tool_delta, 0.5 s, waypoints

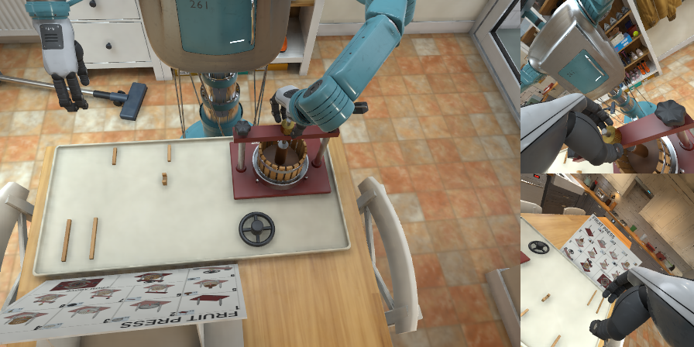R -307 571 481, 0 100 0, 10 0 -100, 44, tips 15 17 124, 21 76 125, 4 77 125. L 104 657 484, 0 100 0, 45 0 -89, 35, tips 16 -22 124, 21 -71 126, 4 -72 125. Base. Camera 860, 6 88 48, 100 -6 0

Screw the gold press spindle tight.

R501500500500500500501t500499500i500500500 L501500500500500501490t499496501i500507500m500507500 B500500500
